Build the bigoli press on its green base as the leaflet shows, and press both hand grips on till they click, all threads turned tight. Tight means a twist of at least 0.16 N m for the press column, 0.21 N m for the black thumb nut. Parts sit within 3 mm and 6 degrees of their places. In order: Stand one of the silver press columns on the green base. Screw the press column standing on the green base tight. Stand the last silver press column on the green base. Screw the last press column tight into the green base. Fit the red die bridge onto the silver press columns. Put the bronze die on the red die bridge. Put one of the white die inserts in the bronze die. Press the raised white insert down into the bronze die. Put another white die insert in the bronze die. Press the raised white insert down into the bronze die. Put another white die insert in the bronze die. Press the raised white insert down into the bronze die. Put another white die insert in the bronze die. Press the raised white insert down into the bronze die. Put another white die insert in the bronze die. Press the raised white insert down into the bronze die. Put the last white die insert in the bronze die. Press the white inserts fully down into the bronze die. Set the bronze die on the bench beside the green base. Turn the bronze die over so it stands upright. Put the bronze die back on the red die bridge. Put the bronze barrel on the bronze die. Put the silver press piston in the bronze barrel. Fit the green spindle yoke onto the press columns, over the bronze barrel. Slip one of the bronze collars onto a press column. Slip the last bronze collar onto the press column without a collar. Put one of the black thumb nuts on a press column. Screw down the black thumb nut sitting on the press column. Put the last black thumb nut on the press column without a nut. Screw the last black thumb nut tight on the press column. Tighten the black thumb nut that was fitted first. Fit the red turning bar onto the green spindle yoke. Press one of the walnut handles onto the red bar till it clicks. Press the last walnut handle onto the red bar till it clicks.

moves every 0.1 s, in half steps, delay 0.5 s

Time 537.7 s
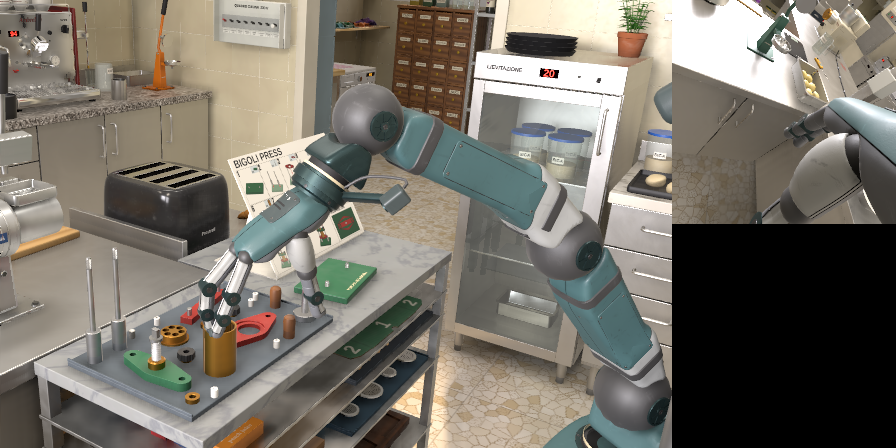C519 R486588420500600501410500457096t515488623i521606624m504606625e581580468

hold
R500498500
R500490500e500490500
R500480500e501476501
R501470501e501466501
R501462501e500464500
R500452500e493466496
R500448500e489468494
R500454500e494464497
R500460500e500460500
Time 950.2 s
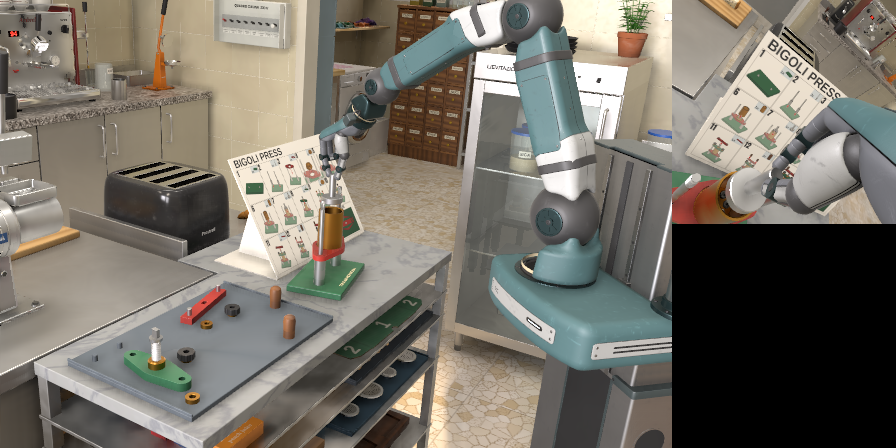C519 R504604629500600500430500571003t515534624i516559625m507545564e583511555

R501514502
R501518502
R500520500
R500528500
R500536500
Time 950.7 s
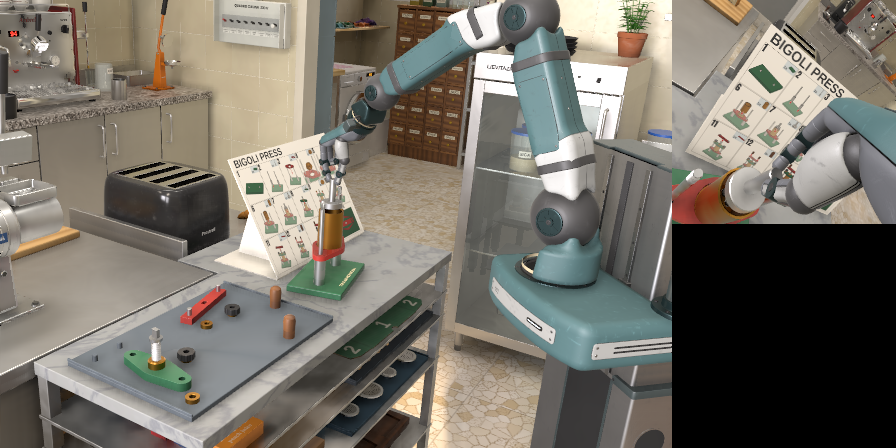C519 R504606629500600500430500571003t515534624i516559625m507545564e582512556

R499542498
R499544498
R499538498
R500530500
R502520499
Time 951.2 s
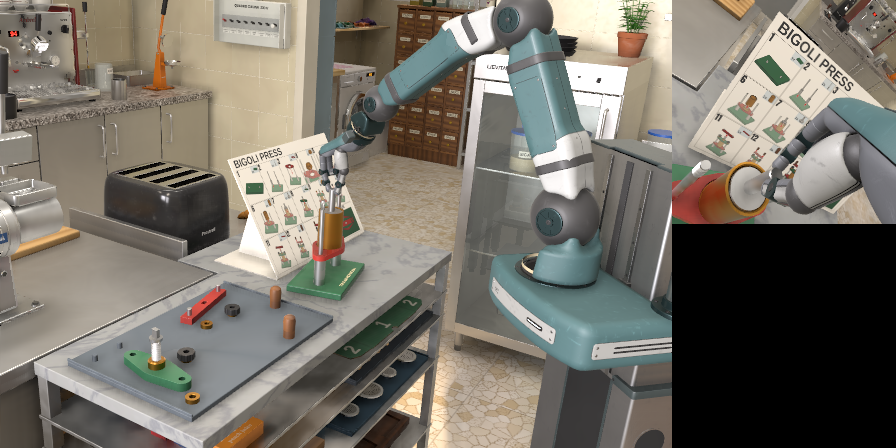C519 R504613629500600500430500571003t515534624i516559625m507545564e580513558

R502514499
R500506500
hold
hold
hold
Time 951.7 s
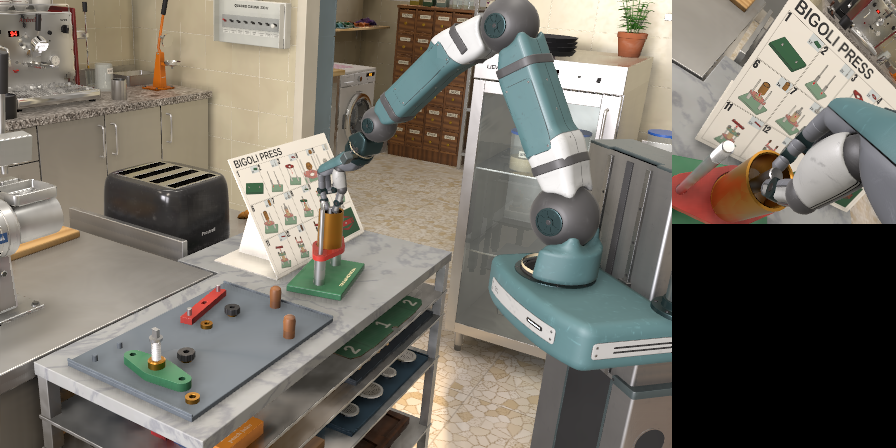C519 R504623629500600500430500571003t515534624i516559625m507545564e576516562

R502500499t501508498i501493498
Rt499500500i500499500
Rt500498500i500502500
Rt500498500i500502500
hold
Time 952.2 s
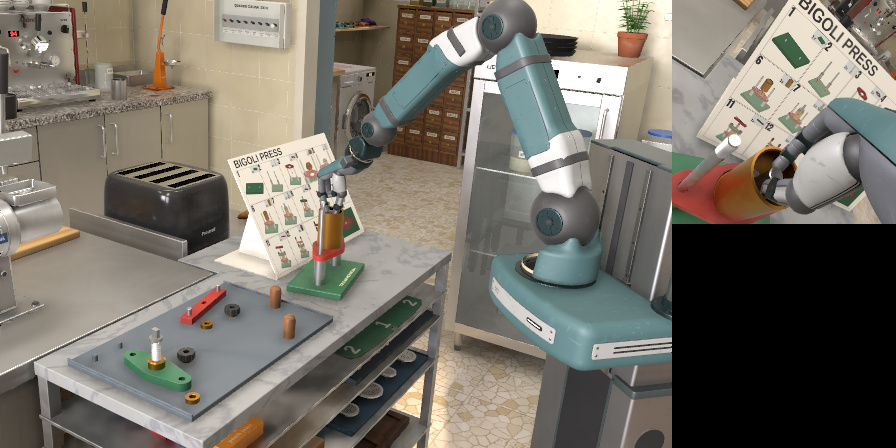C519 R504625629500600500430500571003t515534624i516559625m507545564e575516563

hold
Ri500501500
Rt501498500
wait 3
R500484500
R500468500t500497500
R500464500t500498500m500500502
R500470500t500499500m500498504
R498482501i499501500m500499503
